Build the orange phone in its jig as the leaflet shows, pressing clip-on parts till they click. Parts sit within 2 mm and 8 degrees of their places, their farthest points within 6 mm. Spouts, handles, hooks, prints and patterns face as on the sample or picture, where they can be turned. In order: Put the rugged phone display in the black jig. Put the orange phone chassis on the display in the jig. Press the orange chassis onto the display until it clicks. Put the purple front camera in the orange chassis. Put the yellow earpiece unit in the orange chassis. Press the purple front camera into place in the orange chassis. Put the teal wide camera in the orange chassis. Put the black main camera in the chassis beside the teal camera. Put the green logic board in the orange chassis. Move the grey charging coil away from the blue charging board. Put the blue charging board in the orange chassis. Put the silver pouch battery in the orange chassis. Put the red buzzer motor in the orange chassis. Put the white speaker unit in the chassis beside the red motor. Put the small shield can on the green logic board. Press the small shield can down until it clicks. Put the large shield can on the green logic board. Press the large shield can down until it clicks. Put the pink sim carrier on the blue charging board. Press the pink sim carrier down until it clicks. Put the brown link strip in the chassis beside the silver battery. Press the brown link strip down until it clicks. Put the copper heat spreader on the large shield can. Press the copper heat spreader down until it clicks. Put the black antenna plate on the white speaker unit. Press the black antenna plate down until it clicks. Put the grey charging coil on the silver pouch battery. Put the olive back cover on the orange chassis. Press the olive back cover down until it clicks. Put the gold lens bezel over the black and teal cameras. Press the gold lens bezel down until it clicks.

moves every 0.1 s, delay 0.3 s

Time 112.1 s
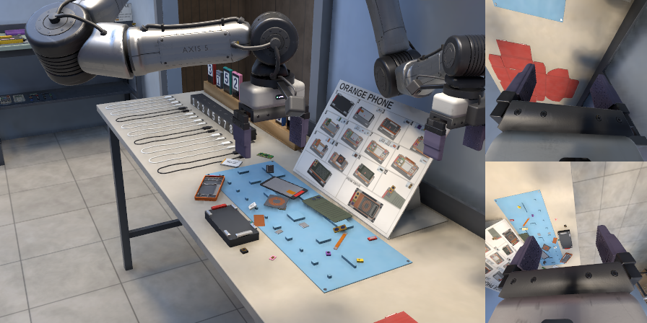C524 R513582447500600500410500456094e431539455 L601595471500600500590500544094e597576548

B510500500
B509499500
B509500500
B509500500
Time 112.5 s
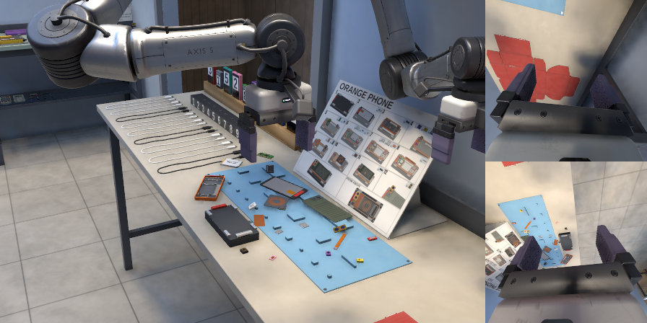C524 R515582443500600500410500456094e433539451 L603595467500600500590500544094e599576544

B508500500
B507500499
B506500499
B505500500
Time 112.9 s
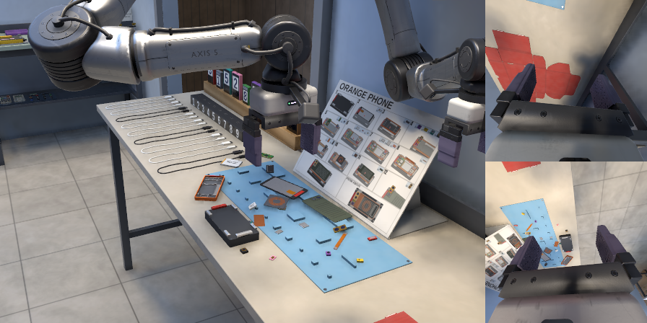C524 R516582440500600500410500456094e435539447 L605595464500600500590500544094e600576541

B504500500
B503500500
B502500500
hold
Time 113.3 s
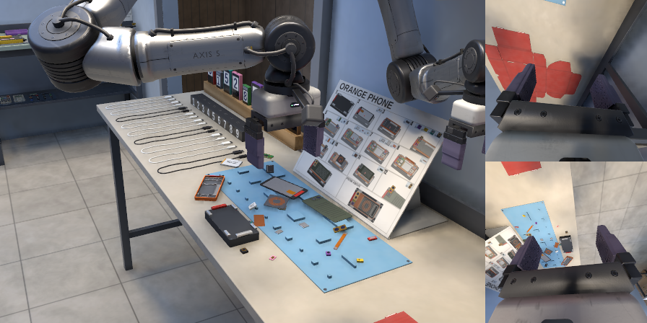C524 R517582438500600500410500456094e436539446 L605595462500600500590500544094e601576539

hold
B501500500
B502500500
B503500500
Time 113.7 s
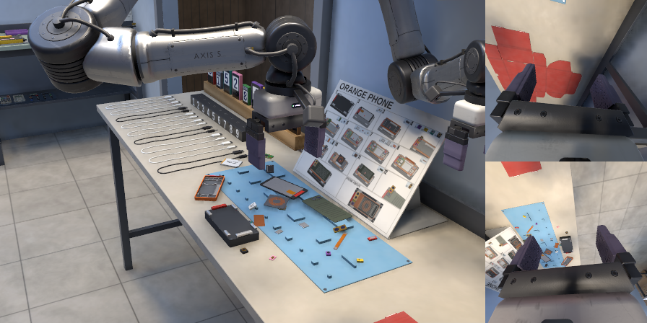C524 R517582438500600500410500456094e436539445 L606595461500600500590500544094e601576538

B504500500
B505500500
B505500500
B505500500
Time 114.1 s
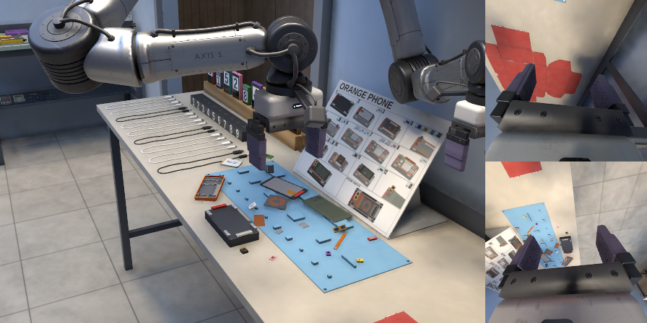C524 R518582437500600500410500456094e436539444 L606595460500600500590500544094e602576537

B505500500
B505500500
B504500500
B503500500
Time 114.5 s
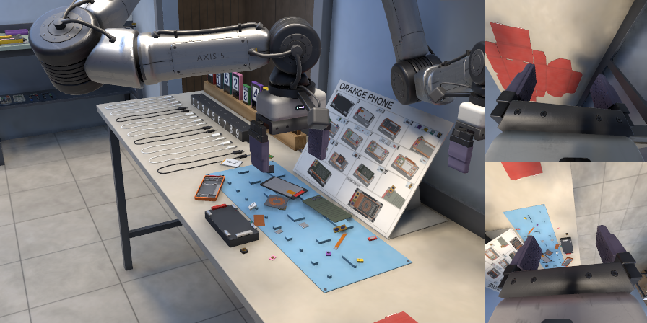C524 R519582435500600500410500456094e437539442 L607595458500600500590500544094e603576535

B503500500
hold
hold
hold
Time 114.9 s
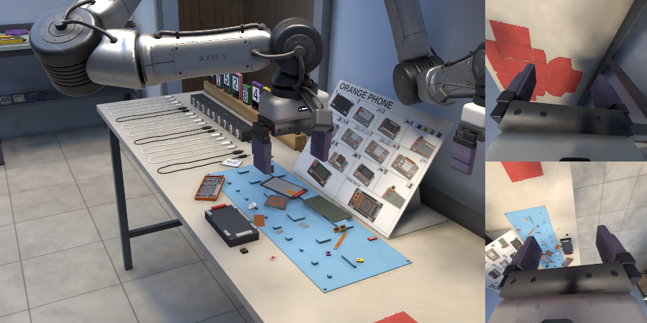C524 R519583434500600500410500456094e438539441 L608595457500600500590500543094e603576534

L500500500500500500500
hold
L500500500
hold
hold
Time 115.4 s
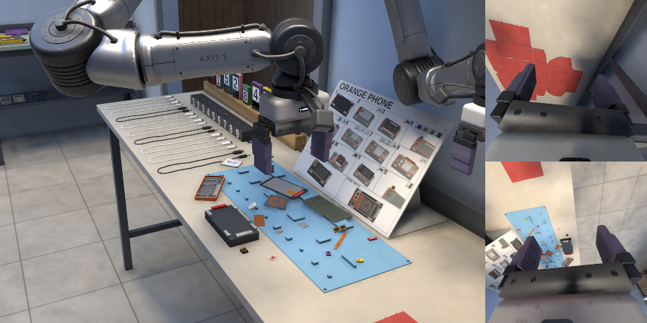C524 R519582433500600500410500456094e438539441 L608595457500600500590500543094e603576534

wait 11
R500497500 L500501500
R500492500e500492500 Le499493503
R500487500e500486500 Le499488504
R500485499e500484501 Le498485505
R500486500e500485501 L500501500e498486504
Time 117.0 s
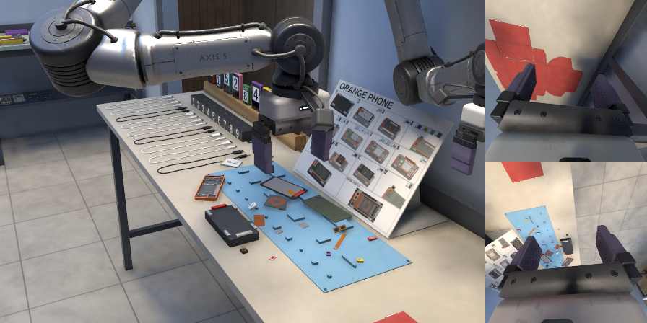C524 R519581433500600500410500456094e438538440 L608595457500600500590500543094e603575534

R500487500e500486500 Le498488503
R500491500e500491500 L500499500
hold
hold
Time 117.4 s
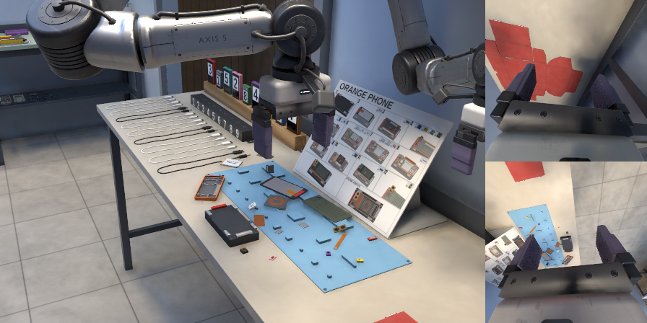C524 R519574433500600500410500456094e438532441 L608595457500600500590500543094e603569536

L500500500
hold
hold
R493500503 L497500504
R484500506 L492500510500499500473
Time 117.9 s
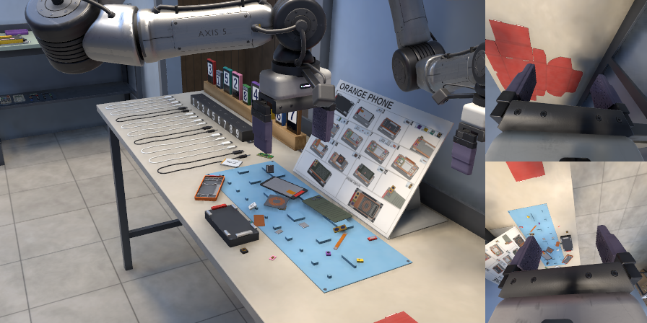C524 R519574433500600500410500456094e438531441 L608595457500600500590500543094e603569536

R466500512 L482500523
R451500517 L473501535500498500500
R444501520 L465501545500497500500
R448501519 L462501549501497500500
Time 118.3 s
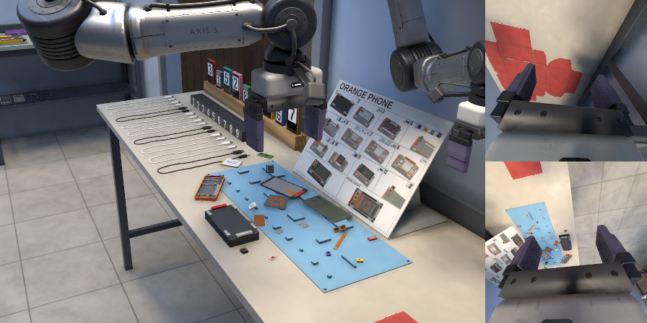C524 R510574437500600500410500456094e431528443 L603594464500600499590500544091e601570541

R462500514 L462500550501497500500
R477499509 L462500550500496500500
R489500504 L462500550500496500500
L462501550501497500500
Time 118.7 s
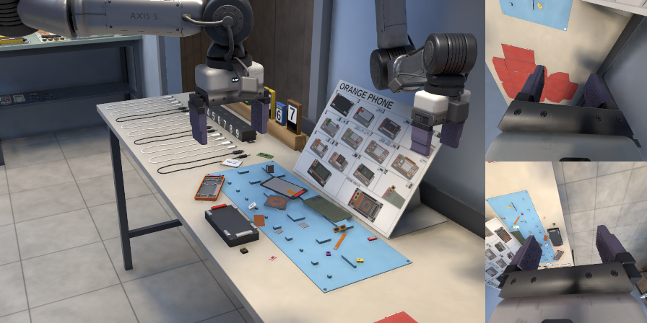C524 R491574444500600500410500456094e411516452 L589595482500600500588500548067e592574560

L461501550501497500500
L462500550500497500500
L462500550500497501500
L461501550500497501500e484480552
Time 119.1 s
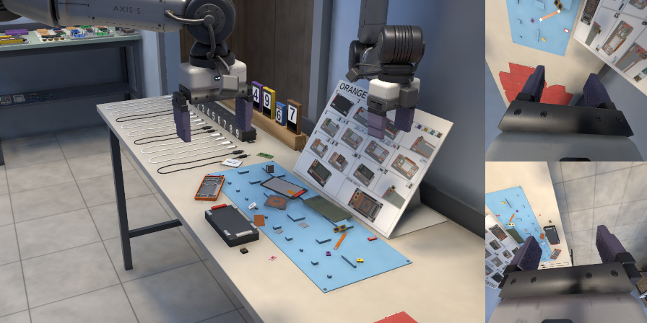C524 R489574445500600500410500456094e408514454 L574595504501600500585500553067e582573582

L461505550501496500500e486476551
L462512550501496500500
L462529550500497500500
L462547550500497500500
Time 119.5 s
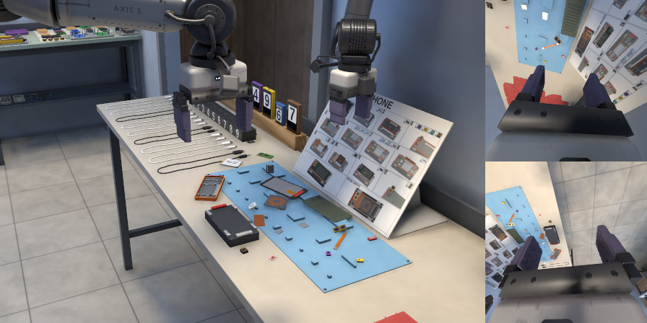C524 R489574445500600500410500456094e409514454 L556596529500600500582500558067e575564605

L461560550500497500500
L461566550500497501500e495483520
L463566549500497501500e493491510
L467563545500497500500e489496502
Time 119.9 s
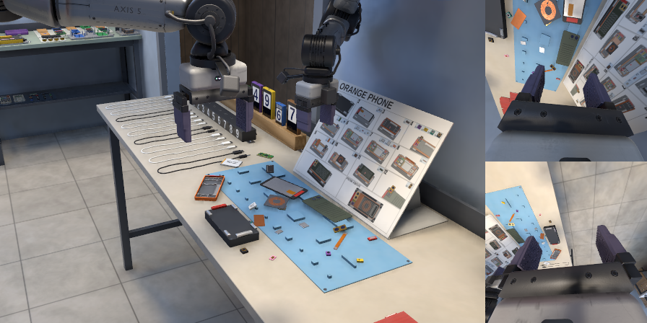C524 R489574445500600500410500456094e409514454 L540617551501600500579499561067e571552622

L471551537500497500500
L478538527
L488523516500499501500
L495511508
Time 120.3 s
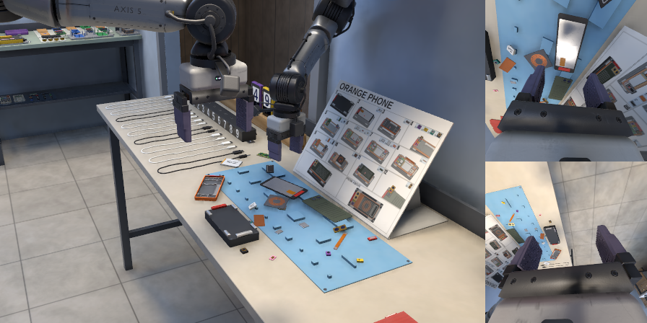C524 R489574445500600500410500456094e409514454 L528640567501600500577499564067e567550624

hold
L499501500
hold
hold
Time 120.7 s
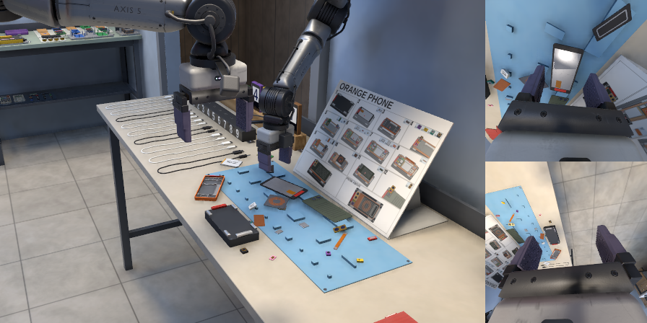C524 R489574445500600500410500456094e409514454 L525646572500600500576500565067e564550623

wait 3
L500504500500500499500
L500510500501500497500
L500519500503500495500
L500525500504500494500
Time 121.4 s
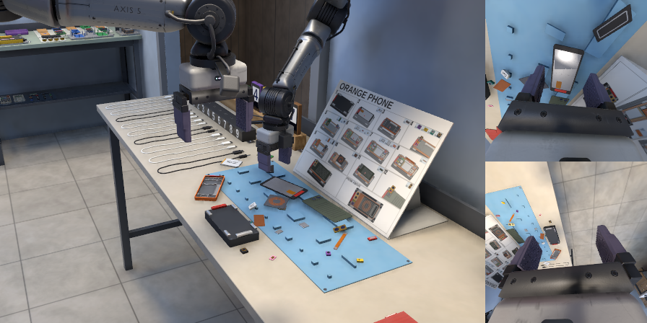C524 R489574445500600500410500456094e409514454 L524646572500600500576500565067e564550623

L500523500503500494500
L500517500503500496500
L501511501502500498500
L501507500
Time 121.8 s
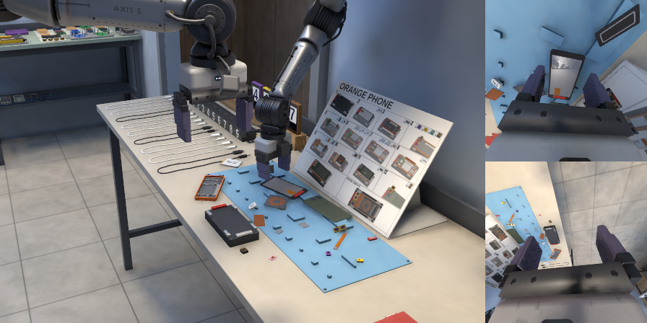C524 R489574445500600500410500456094e409514454 L524655572507600504576492565067e559554616

L500504501
L500502500
L500501500
hold
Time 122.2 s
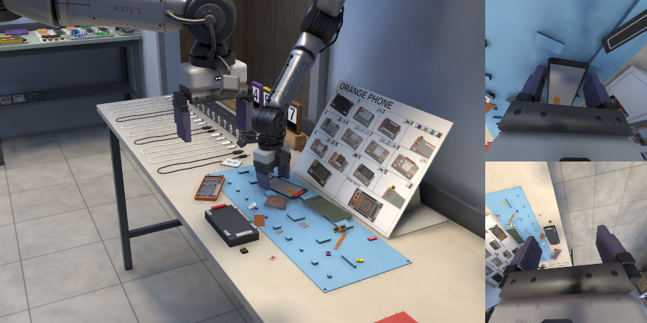C524 R489574445500600500410500456094e409514454 L525659572510599506575488565067e558556613

hold
L500500500500500500490
hold
hold
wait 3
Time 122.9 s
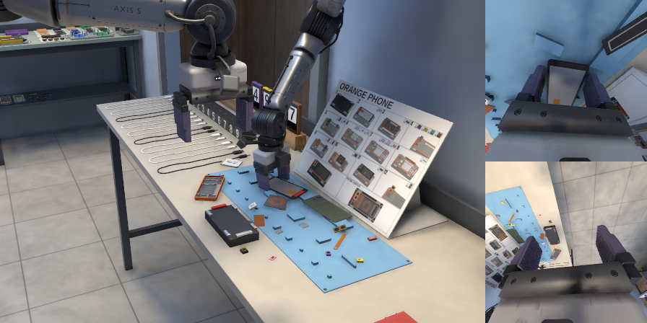C524 R489574445500600500410500456094e409514454 L525660572510599506575488565067e558556613

hold
L500500500500500500497
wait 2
L500498500
L500495499
L499490498500502500500e504498505
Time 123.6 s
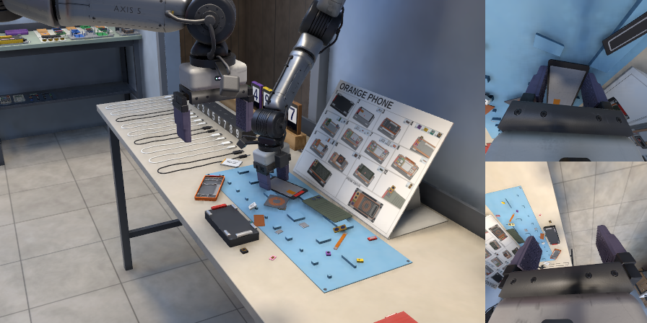C524 R489574445500600500410500456094e409514454 L525660572510599506575488565059e558556613

L498485496500506500500e506498506
L497483491500515500500
L494482485500524501500
L492485480499530501500
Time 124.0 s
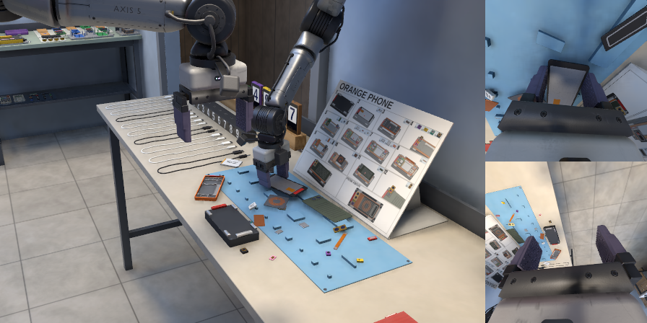C524 R489574445500600500410500456094e409514454 L524656571511599505578488562059e559555615

L492488478500533501500
L491492477500534501500
L492496476500534501500e514515480
L492499477500534501500e514516477
